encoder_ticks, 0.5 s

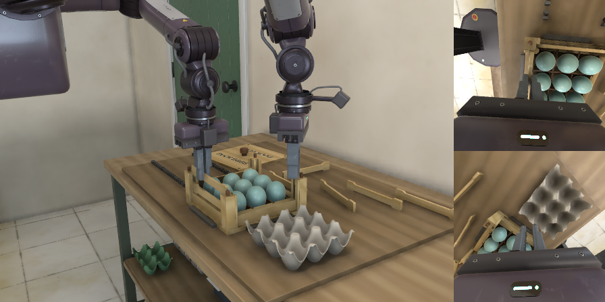R joints 102 42 -121 94 -66 7 9, 496 -234 145, 0 0 -100, -74 -68 0, 12. L joints 92 0 -114 90 -68 2 88, 396 -42 106, 0 3 -100, 100 -4 0, 5. Torso joints 849. Base. Camera -20 -838 416, 50 82 -28, 85 -52 -3
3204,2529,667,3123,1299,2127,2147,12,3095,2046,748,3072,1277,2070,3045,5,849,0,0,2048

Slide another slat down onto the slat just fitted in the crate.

3204,2529,667,3123,1299,2127,2147,12,3071,2058,736,3067,1308,2048,3030,20,849,0,0,2048
